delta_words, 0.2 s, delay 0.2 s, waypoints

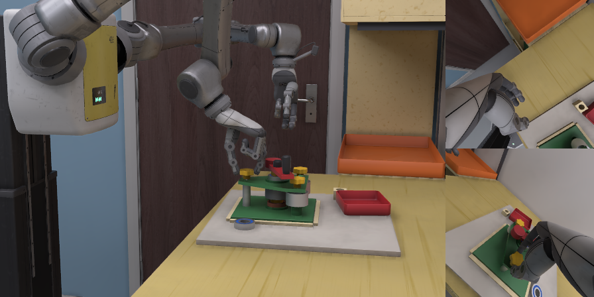R 57 300 1397, 2 100 0, 100 -2 -3, 18, tips 14 26 134, 16 72 136, 7 48 68, -11 47 60. L 178 222 1681, -13 70 -70, -13 -71 -69, 34, tips 15 -26 134, 26 -76 136, 7 -75 135, -11 -43 72. Base. Camera 411, 0 18 98, 100 0 0

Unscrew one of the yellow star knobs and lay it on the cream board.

R left 1 up 3 cw 22 open 12t499491500i500510500m500499507r500499506 L right 0 open 1t500500500i500501500m500500500r499500500 B500500500
